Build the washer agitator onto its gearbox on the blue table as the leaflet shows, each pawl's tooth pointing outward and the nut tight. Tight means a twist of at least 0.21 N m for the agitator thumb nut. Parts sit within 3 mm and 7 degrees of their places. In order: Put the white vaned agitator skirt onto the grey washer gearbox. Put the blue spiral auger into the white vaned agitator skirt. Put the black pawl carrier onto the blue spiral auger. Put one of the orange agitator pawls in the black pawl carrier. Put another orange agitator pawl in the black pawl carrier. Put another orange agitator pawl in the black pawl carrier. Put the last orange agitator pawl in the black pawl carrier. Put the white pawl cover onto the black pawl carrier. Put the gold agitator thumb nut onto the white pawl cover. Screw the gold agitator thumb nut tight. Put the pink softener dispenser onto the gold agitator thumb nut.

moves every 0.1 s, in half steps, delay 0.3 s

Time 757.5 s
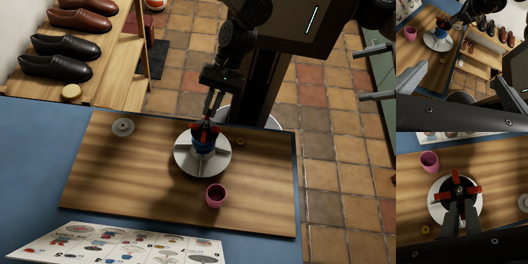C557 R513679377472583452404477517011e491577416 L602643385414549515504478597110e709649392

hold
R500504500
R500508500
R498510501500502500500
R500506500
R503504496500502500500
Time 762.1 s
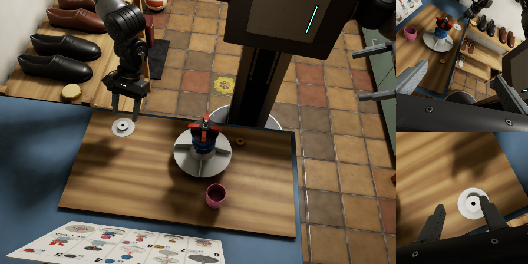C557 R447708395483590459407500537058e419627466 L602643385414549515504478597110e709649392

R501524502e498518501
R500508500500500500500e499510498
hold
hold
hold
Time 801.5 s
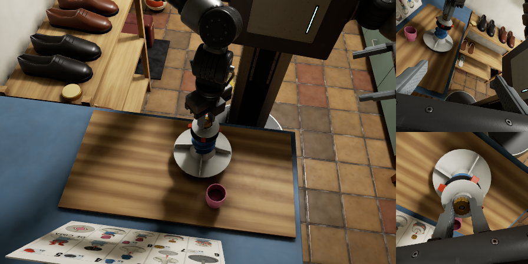C557 R511677371500600500586500552025e469592414 L602643385414549515504478597110e709649392

hold
hold
R498500501500500500511
hold
hold
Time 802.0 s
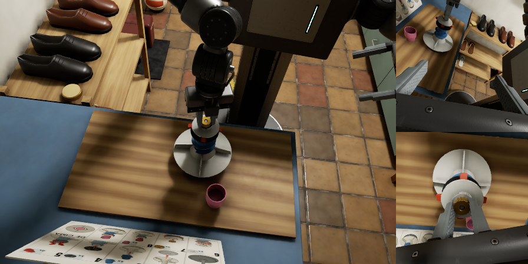C557 R511677371500600500598500518025e469591414 L602643385414549515504478597110e709649392

hold
R500500500500498500500
R502500499500462500500
R502498499500418500500
R501498502500388500500e511484508
R499500503500382500500
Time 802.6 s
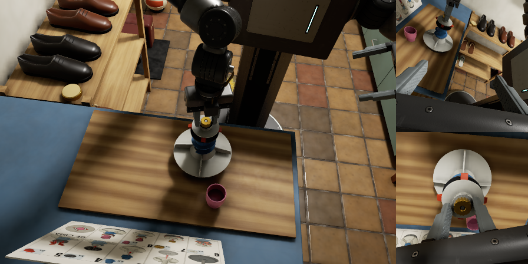C557 R511677371500600500598500520036e469591414 L602643385414549515504478597110e709649392

R498500501500380500500
R500500500500380500500e513482507
R502500499500378500500
R500498500500380500500
R498500501500380500500e514482508
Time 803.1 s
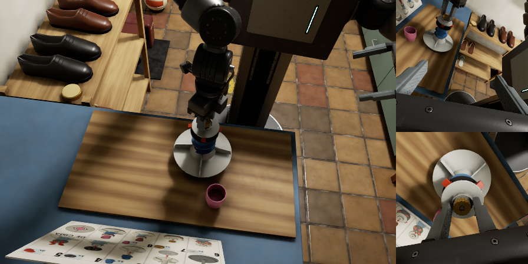C557 R511677371500600500540500592036e472587416 L602643385414549515504478597110e709649392

R500500500500380500500
R500500500500380500500e503496501
R500498500500382500500
R500500500500380500500
R498500501500380500500e498502501
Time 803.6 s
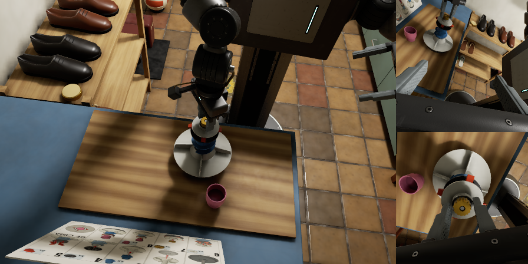C557 R511677371500600500440499580036e475583417 L602643385414549515504478597110e709649392

R501500502499380498500
R500500500499380498500e493504499
R498500501500380500500
R500500500500380500500
R501500502500378500500e499504498
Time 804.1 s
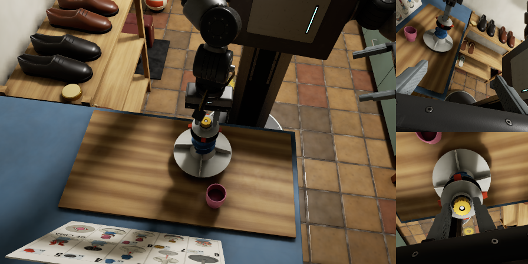C557 R511677371500600500401500488036e474583418 L603643385414549515504478597110e709649392

R500498500500380500500
R498500501500382500500e497504499
R500500500500380500500e499504498
R500500500500380500500
R500500500500380500500
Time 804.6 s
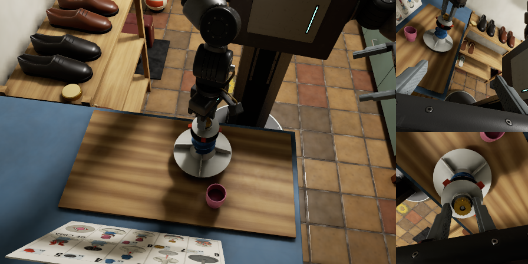C557 R511677371500600500461500408036e474583418 L603643385414549515504478597110e709649392

R500500500500380500500
R500498500500384500500
R500498500500418500500
R500500500500464500500
R500500500500492500500
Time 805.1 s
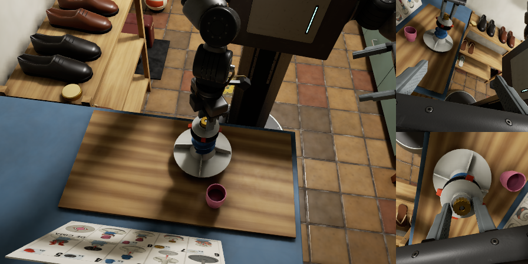C557 R511677371500600500560500420036e476581418 L602643385414549515504478597110e709649392

R498500501500500500464
hold
hold
hold
R500500500
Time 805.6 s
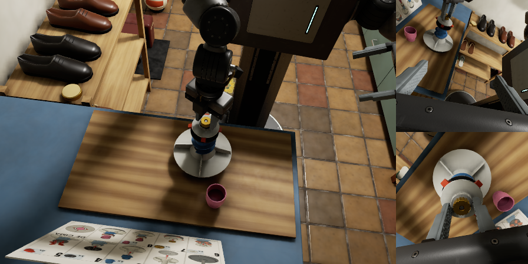C557 R511677371500600500579500439036e476581419 L602643385414549515504478597110e709649392

hold
R500500500500502500500
R500500500500534500500
R500500500500574500500e495506496
R500500500500600500500
R500500500500606500500
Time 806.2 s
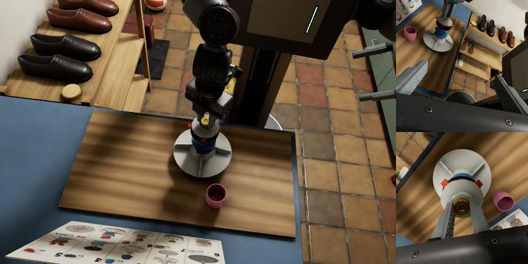C557 R511677371500600500574500433025e476581419 L602643385414549515504478597110e709649392

R500500500500608500500
R500500500500606500500
R500500500500608500500
R500500500500608500500e493510495
R500500500500608500500
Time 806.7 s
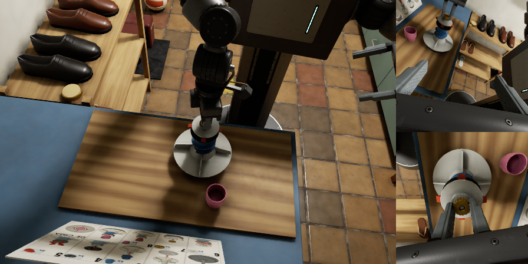C557 R511677371500600500492500400025e473585417 L602643385414549515504478597110e709649392

R500500500500606500500
R500500500500608500500
R500500500500608500500
R500500500500608500500e494512494
R500500500500608500500
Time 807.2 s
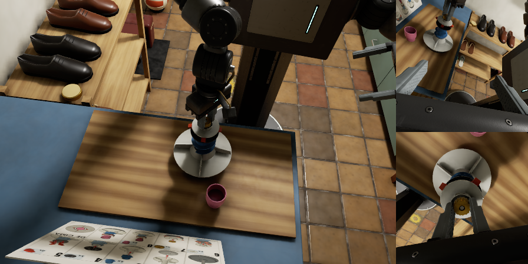C557 R511677371500600500420500440025e471588416 L602643385414549515504478597110e709649392

R500500500500608500500
R500500500500606500500e497506499
R500498500500608500500e504494503
R500500500500606500500
R500498500500590500500
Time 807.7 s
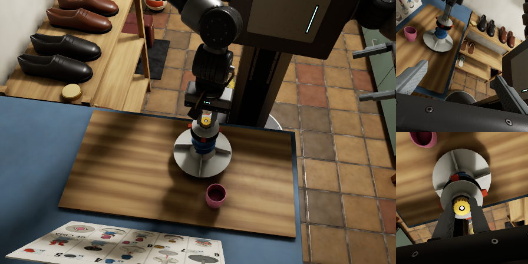C557 R511677371500600500407500538025e469592414 L602643385414549515504478597110e709649392

R500498500500566500500e499504498
R500498500500542500500
R500498500500524500500
R500498500500512500500
hold
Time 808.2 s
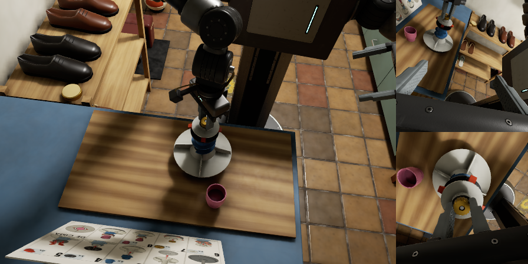C557 R511677371500600500452500588025e469592414 L602643385414549515504478597110e709649392

hold
R500498500500518500500e504494503
R500498500500534500500e507486505
R500498500500532500500
R500498500500520500500
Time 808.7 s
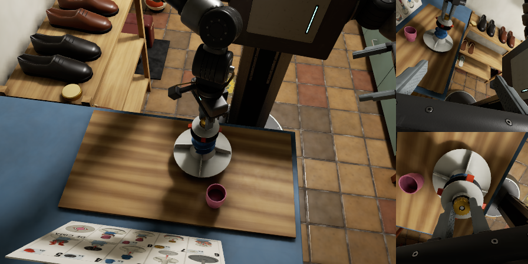C557 R511677371500600500461500592025e469592414 L602643385414549515504478597110e709649392

R500498500500510500500
hold
hold
R500498500500518500500
R500498500500536500500
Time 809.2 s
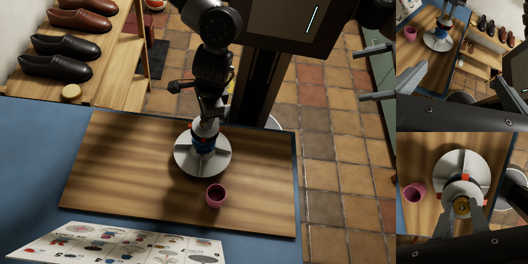C557 R511677371500600500476500597025e469591414 L602643385414549515504478597110e709649392

R500498500500534500500e501498502
R500498500500522500500
hold
hold
hold
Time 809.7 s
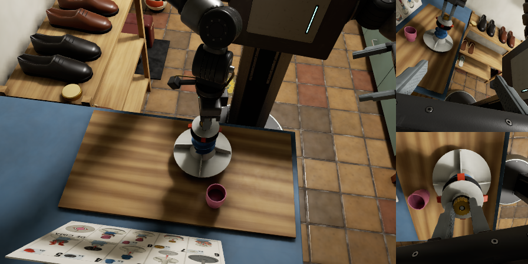C557 R511677371500600500496500600025e469591414 L602643385414549515504478597110e709649392

R500498500500514500500
R500498500500528500500
R500498500500528500500
R500498500500520500500
hold
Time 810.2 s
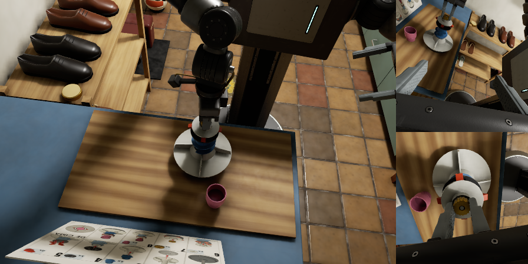C557 R511677371500600500505500600025e469592414 L602643385414549515504478597110e709649392

hold
hold
R500498500500502500513
hold
hold
hold
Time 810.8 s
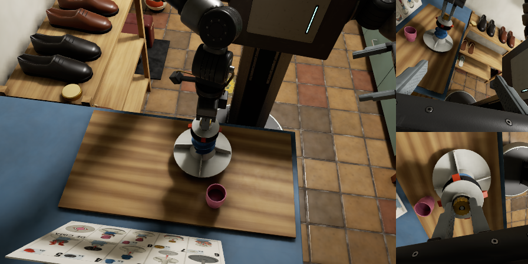C557 R511677371500600500513500599025e469592414 L602643385414549515504478597110e709649392

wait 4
R498502501
hold
hold
R501500502
hold
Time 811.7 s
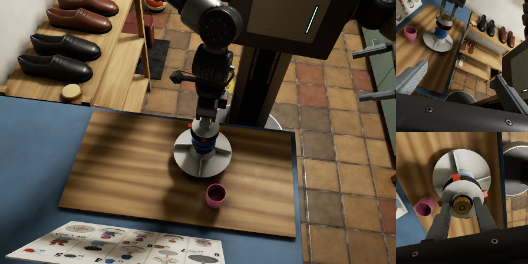C557 R511677371500600500514500599038e468592414 L602643385414549515504478597110e709649392

hold
R500484500
R500468496500498500511e514472513
R504460482497488506500e534462509
R509462466494476510528e553466496
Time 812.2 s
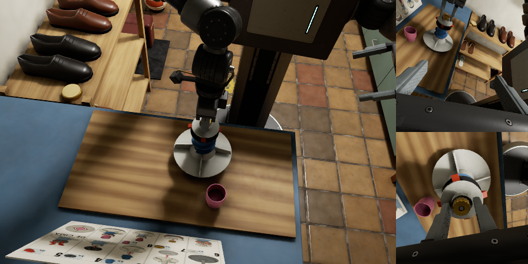C557 R511676371500600500514500599038e469592414 L602643385414549515504478597110e709649392

R515470444493464516500e569472485
R514478431490456519512
R513496429489450522500
R512514434487450523504
R511532441486450521500
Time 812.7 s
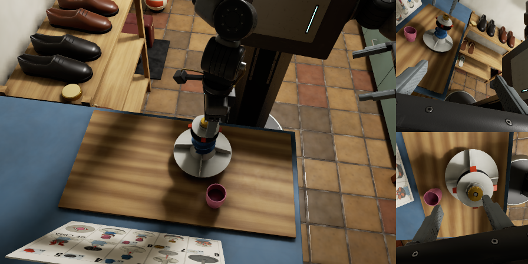C557 R514668361491599494491505599075e482584413 L602643385414549515504478597110e709649392

R510544447486450521500
R508554452488450520500
R509562454488448520500
R510568456488448520500e515544469
R510572456486450521500e512550468
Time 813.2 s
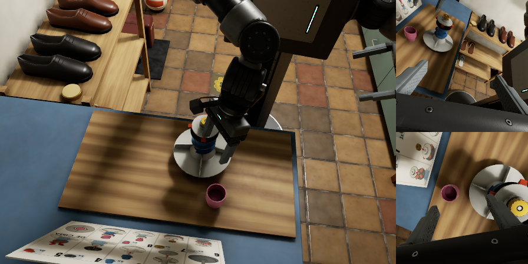C557 R516676346479595478448508585079e494587406 L602643385414549515504478597110e709649392

R511570458486452521500e506552469
R508566461488454520500e496560468
R507560471492464514500e486562471
R504554482493476508500e483558477
R502544492e489546483
